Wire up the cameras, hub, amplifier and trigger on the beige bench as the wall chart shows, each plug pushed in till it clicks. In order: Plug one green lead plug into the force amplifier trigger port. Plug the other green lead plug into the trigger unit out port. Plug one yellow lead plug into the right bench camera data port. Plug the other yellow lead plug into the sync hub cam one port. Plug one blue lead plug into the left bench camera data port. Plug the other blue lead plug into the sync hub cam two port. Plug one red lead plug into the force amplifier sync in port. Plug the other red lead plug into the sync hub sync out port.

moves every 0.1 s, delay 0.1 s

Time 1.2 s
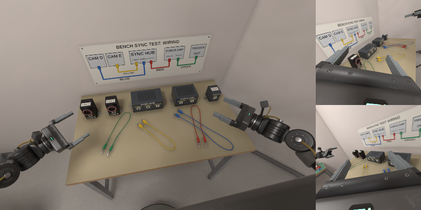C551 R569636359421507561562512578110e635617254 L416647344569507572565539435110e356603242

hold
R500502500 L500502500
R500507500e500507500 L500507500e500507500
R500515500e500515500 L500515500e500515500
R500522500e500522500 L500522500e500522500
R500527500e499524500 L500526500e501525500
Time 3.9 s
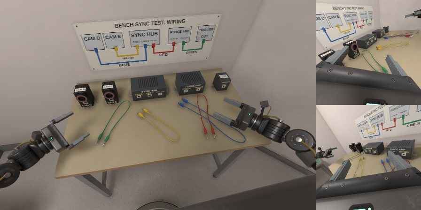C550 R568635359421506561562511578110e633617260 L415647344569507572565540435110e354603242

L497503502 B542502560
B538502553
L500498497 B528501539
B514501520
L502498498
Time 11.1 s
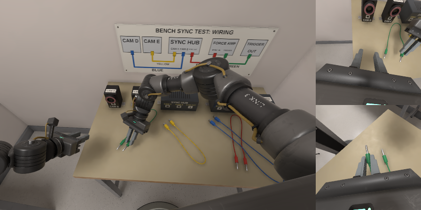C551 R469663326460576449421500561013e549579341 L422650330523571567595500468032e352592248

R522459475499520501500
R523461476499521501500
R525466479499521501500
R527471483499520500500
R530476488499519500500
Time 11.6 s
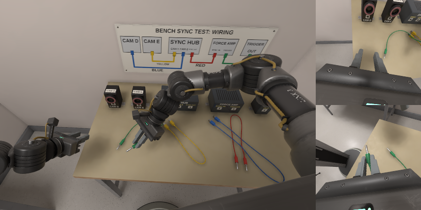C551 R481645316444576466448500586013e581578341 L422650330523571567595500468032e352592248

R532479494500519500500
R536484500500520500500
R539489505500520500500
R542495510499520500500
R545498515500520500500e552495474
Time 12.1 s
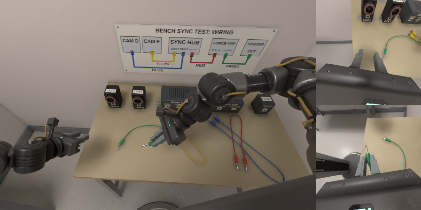C551 R500637316436576488481500598013e606575333 L422650330523571567595500468032e352592248

R547501519500520500500e553495469
R548503521500520500500e551495465
R549505521500520500500e548495462
R550505520500520500500e544493460
R550506518500520500500e542493458
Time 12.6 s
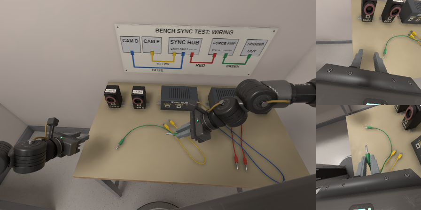C551 R525639326435576511517500599013e631572315 L422650330522571567595500468032e352592248

R551506518500520500500e537492457
R551507517500520500500e533492457
R552506516501520500500e528489458
R553506514501521500500
R553507512500521500500
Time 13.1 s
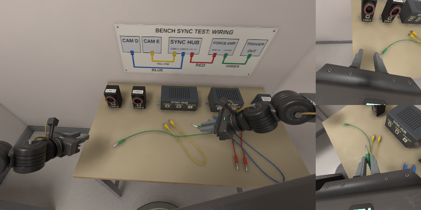C551 R551642335443575533550500587013e647567294 L422650330522571567595500468032e351592248

R553507511500520500500
R553508510500520500500
R554508509500520500500
R554508509500520500500
R554508508501520500500
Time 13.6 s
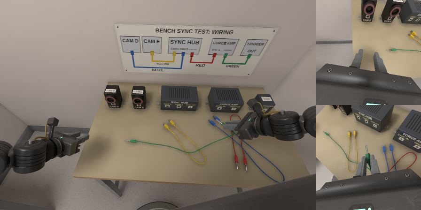C551 R578646340458575550577501564013e654560277 L422650330522571567595500468032e352592248

R554509507500521499500
R551511509500521499500
R546513512500521500500
R536519517500520500500
R526524522500520500500
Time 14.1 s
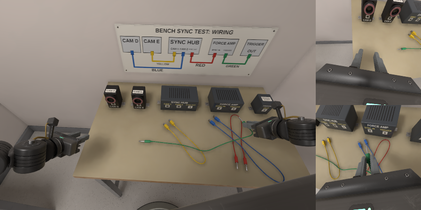C551 R603652346478576562595501532013e656558272 L422650330522571567595500468032e352592248

R516530527500520499500
R508534531501520499500
R502536534500519499500e481531542
R500535536500517500500e478531541
R499525535500511500500e480524533
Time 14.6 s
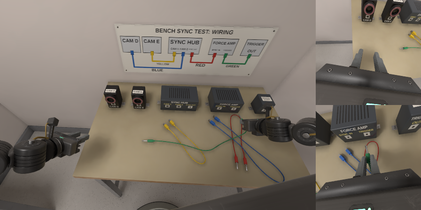C551 R607667359498576566600500502013e651569285 L422650330522571567595500468032e351592248

R499519528500506500500e485517523
R500509518
R500504508
hold
hold
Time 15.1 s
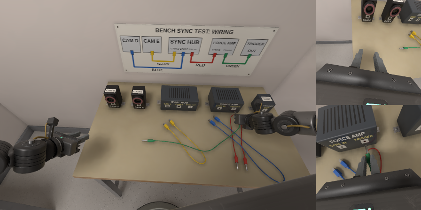C551 R608674370504575566600500494013e644577296 L422649330522571567595500468032e351592248

hold
R500500501
R500501504
R499501506
R499501506
R499500506
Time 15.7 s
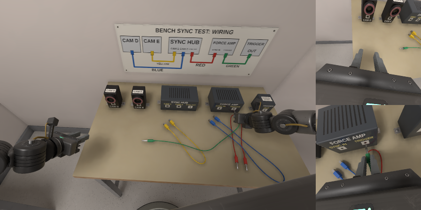C551 R607675372503575566600500494013e643577297 L422649330522571567595500468032e351592248

R500500506
R501499506
R501499506
R500499506
R500501506
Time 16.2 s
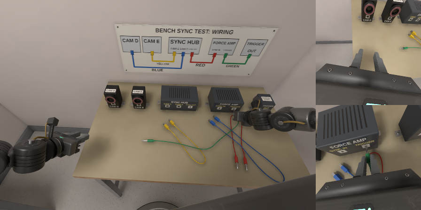C551 R608674375504575566600500494013e642577298 L422649330522571567595500468032e352592248

R500501506
R500500506
R500499507
R500500509
R501500510
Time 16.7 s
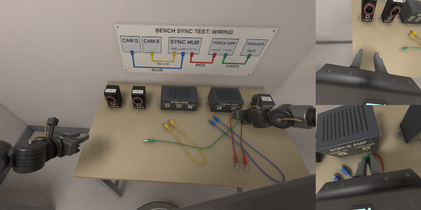C551 R608674377503576565600500495013e642578300 L422649330522571567595500468032e352592248

R501500511
R501500510
R501500512
R501500514
R501500516
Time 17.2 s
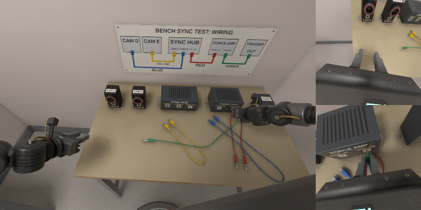C550 R608674379503577564600500495013e641578302 L422649330522570567595500468032e352592249

R501500517
R501500518
R501501512
hold
R501500510
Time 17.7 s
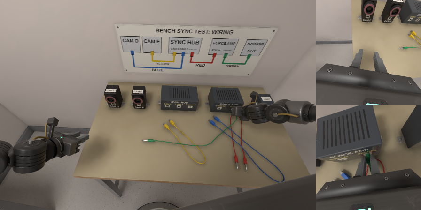C550 R608674382503576564600500495013e640579303 L422649330522571567595500468032e352592249

hold
hold
R500500506
R500500502502500500520
R500500501
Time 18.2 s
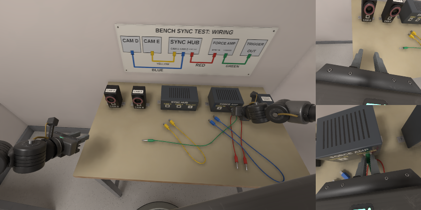C551 R608674381503576565600500495017e640578302 L422649330522571567595500468032e352592248

hold
hold
hold
hold
hold
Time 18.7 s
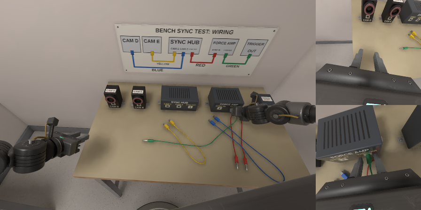C551 R608674381503575565600500495033e640578301 L422649330522571567595500468032e352592248

hold
R499488489
R496475478500499500500
R485469471500495500500
R472473471500489500500
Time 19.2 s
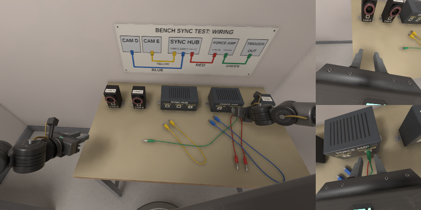C551 R605667374502575566600500497033e645574296 L422649330522571567595500468032e351592248

R460483477500484500500
R453492485500481500500
R450498489500479500500
R449499489500479500500e493503512
R451498488500479500500
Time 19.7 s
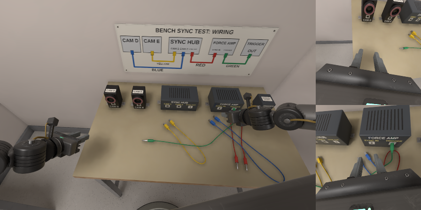C551 R583662365481575563596500529033e645573296 L422649330522571567595500468032e352592248

R450498487500479500500
R451500486500480500500
R450500487500480501500
R451501487500479501500
R451502487500479500500
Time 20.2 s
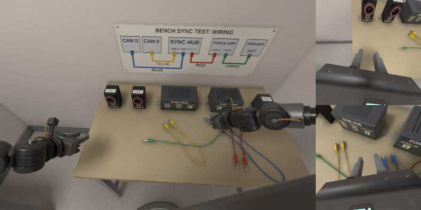C551 R557662359460575552579500561033e639577304 L422650330522571567595500468032e352592248

R451503486500479500500e480507523
R451503487499480500500
R452504486499480500500
R452505486500480500500
R453507486500480500500
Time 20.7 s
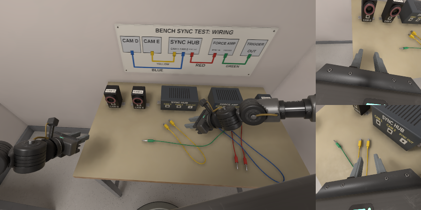C551 R533664352444575534552500585033e627582316 L422650330522571567595500468032e352592248

R453507486500480500500
R452508485500479500500
R453508485500479500500e461507525
R453508485499479500500
R455507486499481500500
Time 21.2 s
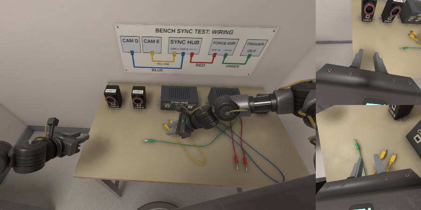C551 R508668344436575512518500598033e609587328 L422650330522571567595500468032e352592248

R460507487500483500500
R468506490500486500500
R480503493500491500500
R491501497500496500500
R499500499500499500500
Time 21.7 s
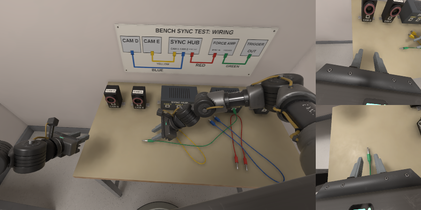C551 R494670340435576498497500600033e596589333 L423650330522571567595500468032e352592248

hold
hold
hold
R498508500
R496517499500501500500
R495522498500502500500
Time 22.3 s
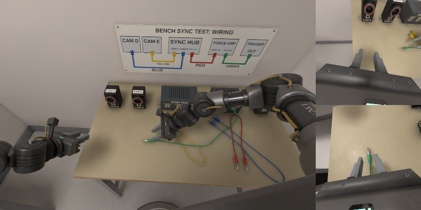C551 R494672340434575498497500600033e594591333 L422650330522571567595500468032e352592248

R495521499
R496519499500502500500
R497516499500502500500
R498511499
R499506499
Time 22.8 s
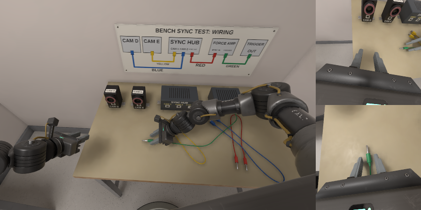C551 R492682339434575500501500600033e591597331 L422650330522571567595500468032e352592248

hold
R500501500
R500500500500501500468
R500500500
hold
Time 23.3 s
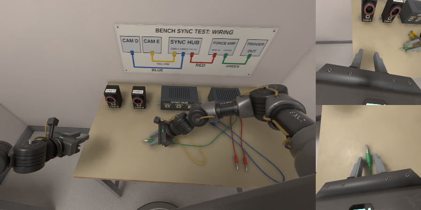C551 R491683339434576501502500600020e591598331 L422650330522571567595500468032e352592248

hold
hold
hold
R502483500
R506466501500501500500
R518456503501504500500e526470504
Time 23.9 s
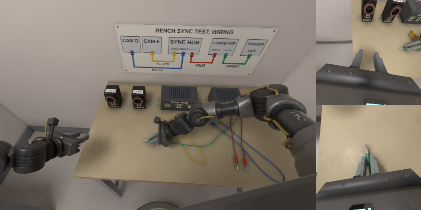C551 R492679339434575501502500600012e593594332 L422650330522571567595500468032e352592248

R530456504500508500500
R542460505500511500500
R548466506500513500500
R551469506500514500500
R550470506499514500500
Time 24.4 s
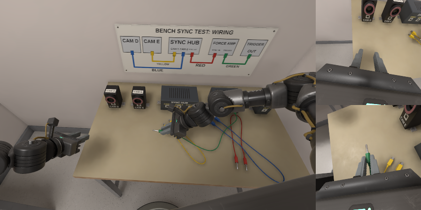C551 R511659342436576513519499598012e616581326 L422650330522571567595500468032e352592248

R550469506500513500500
R551470506500513500500
R553472505500514500500e542474464
R555474505500515500500e539474461
R556478503500515500500
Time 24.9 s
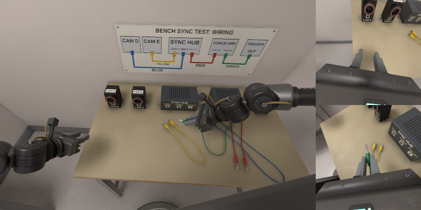C551 R537644344441576528543500590012e638568308 L422650330522571567595500468032e352592248

R557482501500514500500
R559485500500515500500
R560490499500515500500
R559495498500515500500
R561498496500515500500
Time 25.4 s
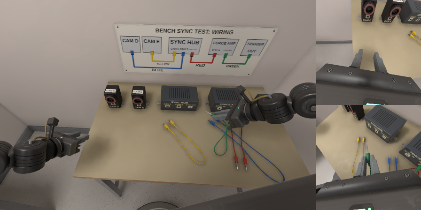C551 R567636345450575543565500576012e653560282 L422650330522571567595500468032e352592248

R560502495500514500500
R561506493500514500500
R560509492500514500500e508489457
R560510492500514500500e506491461
R560511492500514500500e503493466
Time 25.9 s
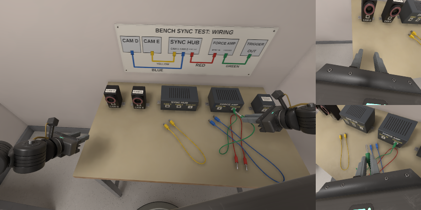C551 R597638341462575553581500558012e658553260 L422649330522571567595500468032e351592248

R560511491500514500500e502493469
R559512491500514499500
R560512492500515499500
R558516496500515500500
R555521504500516500500
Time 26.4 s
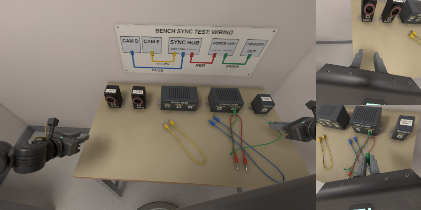C551 R628644337477576561593500536012e658551248 L422650330522571567595500468032e352592248

R547529516500517500500
R537536527500518499500
R524540537500517499500
R514541541500515499500
R507538542500513499500
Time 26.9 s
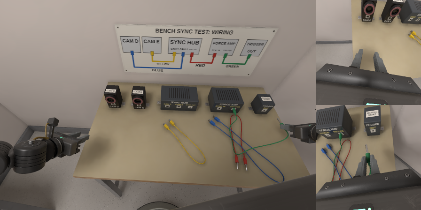C551 R647661349495575565600500508012e656559269 L422650330522571567595500468032e351592248

R505534540500511499500
R503526536500507500500e485525539
R501517530500503500500e488520526
R500509518e492511516
R499503509
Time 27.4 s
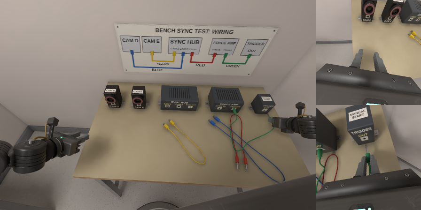C551 R650674366503576565600500495012e650569287 L422649330522571567595500468032e351591248

R499501502
hold
hold
hold
R500500501
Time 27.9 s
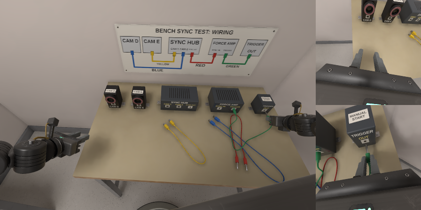C551 R650675368503576565600500495012e649569288 L422650330522571567595500468032e352592248

R499499503
R499499506500501500500
R499500507
R500500506
R500500506
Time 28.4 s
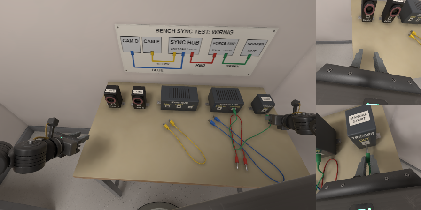C551 R650675370504576565600500494012e649570290 L422650330522571567595500468032e352592248

R500499506
R500499506
R501499506
R500500506
R500500506
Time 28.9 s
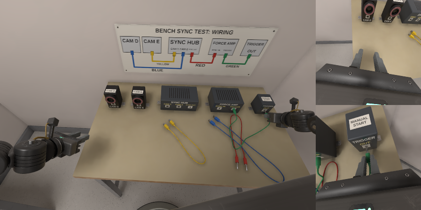C551 R650675373504576565600500494012e648571291 L422650330522571567595500468032e352592248

R500499506
R500499508
R501500509
R501500509
R500500508
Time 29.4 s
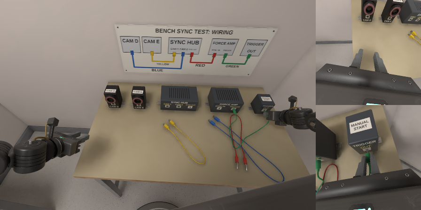C551 R650675375504576565600500494012e647571293 L422650330522571567595500468032e352592248

R500500510
R501500512
R501500513
R501500514
R500500511
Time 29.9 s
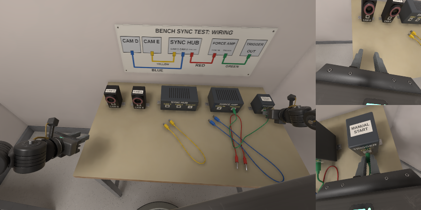C551 R650675378503576565600500495012e646572295 L422650330522571567595500468032e352592248

R500500508
hold
hold
hold
R500500505
